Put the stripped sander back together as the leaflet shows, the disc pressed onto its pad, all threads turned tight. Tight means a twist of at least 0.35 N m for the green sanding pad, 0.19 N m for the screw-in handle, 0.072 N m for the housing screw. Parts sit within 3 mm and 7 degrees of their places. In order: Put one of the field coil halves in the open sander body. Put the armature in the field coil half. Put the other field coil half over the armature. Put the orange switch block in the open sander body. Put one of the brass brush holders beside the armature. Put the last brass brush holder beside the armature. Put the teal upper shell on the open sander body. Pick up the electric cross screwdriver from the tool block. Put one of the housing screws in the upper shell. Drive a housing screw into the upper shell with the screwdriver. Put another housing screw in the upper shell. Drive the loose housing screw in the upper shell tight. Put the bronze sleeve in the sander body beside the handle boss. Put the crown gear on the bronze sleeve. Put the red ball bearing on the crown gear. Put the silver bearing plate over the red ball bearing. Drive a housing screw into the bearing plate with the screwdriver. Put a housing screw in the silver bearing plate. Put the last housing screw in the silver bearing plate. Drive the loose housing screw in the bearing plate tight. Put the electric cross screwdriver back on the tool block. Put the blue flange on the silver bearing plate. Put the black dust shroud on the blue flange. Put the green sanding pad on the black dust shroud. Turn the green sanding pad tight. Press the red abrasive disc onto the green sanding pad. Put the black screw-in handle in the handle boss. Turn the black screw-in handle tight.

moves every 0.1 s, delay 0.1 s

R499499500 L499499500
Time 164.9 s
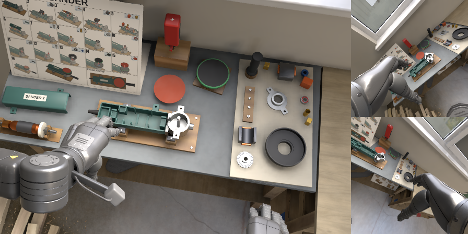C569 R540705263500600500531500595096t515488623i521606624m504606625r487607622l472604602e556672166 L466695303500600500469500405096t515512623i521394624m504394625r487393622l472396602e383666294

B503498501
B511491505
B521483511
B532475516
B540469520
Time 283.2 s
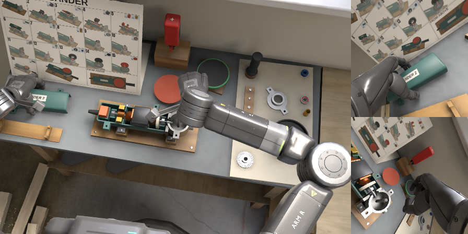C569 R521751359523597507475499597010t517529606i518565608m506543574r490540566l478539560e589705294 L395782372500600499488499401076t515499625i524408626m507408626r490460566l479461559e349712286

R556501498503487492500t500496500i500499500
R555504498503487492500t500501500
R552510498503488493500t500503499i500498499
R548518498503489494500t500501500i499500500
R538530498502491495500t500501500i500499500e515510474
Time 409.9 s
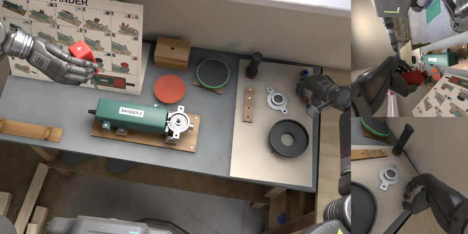C569 R605782373500600500464500593036t515521624i524572625m506573625r490540566l479539560e602725276 L445717366557569545440498580035t517479624i522428626m504428625r488429621l473412610e362700306

Rt500504500i500496500m500495500
hold
Ri500496500m500495500
Rt500503500i500496500m500495500
Rt500503500i500496500m500495500
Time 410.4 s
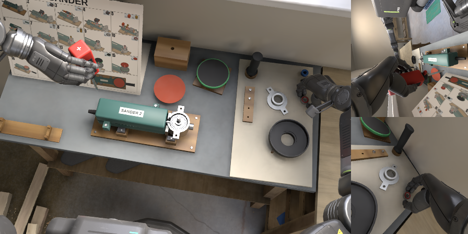C569 R605782373500600500465500593029t515524624i524568625m506568625r490540566l479539560e602725276 L445717366557569545440498580035t517478624i522428626m504428625r488429621l473412610e362700306

Rt500503500i500496500m500495500
Rt500504500i500496500m500495500
Ri500496500m500495500
Rt500504500i500496500m500495500
Rt500502500i499500500m500499500l500500499
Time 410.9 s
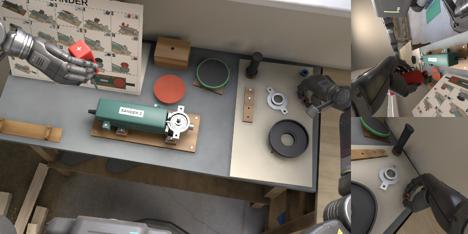C569 R605782373500600500465500594021t515526624i524562625m506561626r490540566l479539560e602725276 L445717366557569545440498580035t517478624i522428626m504428625r488429621l473412610e362700306

Rt500507498i499498499m500498498r500500498l500500498
Rt501513496i499496498m500496497r500500497l501500497
Rt501514496i499495498m500495497 Lt501458482m500513495
Ri499494498m500494498r500500497l501501497
R499499499r500500497
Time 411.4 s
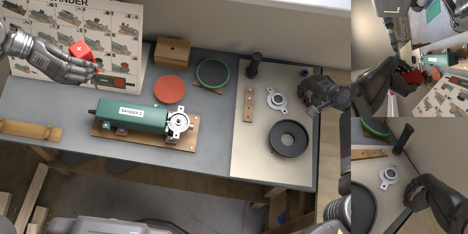C569 R605782373500600500465500593018t516528624i523562625m506561625r490540564l479539557e602725276 L445717366557569545440498580035t517478624i522428626m504428625r488429621l473412610e362700306

Rl500500498
Rr500500497l500500498
hold
Rr500500497l500501498
R499493499
R497483498r500501498l500501498
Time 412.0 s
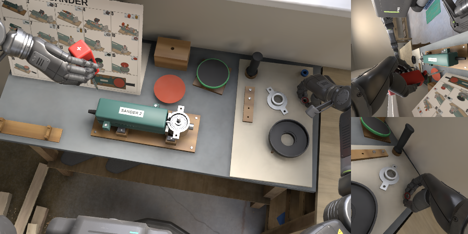C569 R605782373500600500464500593018t516528624i523562625m507561625r491540559l479540553e602725276 L445717366557569545440498580035t517478624i522428626m504428625r488429621l473412610e362700306

R486476495
R467477491
R454481488r499501499l500501499
R448483486e508490489
R448484486e505490493
